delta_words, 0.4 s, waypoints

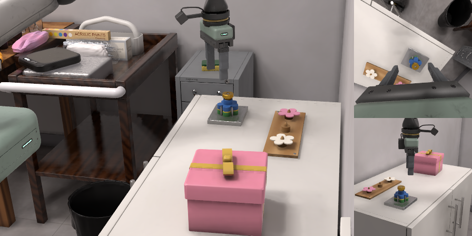R 80 437 1298, 0 100 0, -30 0 95, 80. Camera 578, -2 40 92, 100 5 0

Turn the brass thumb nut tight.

R left 11 up 7 near 7 tipaway 0
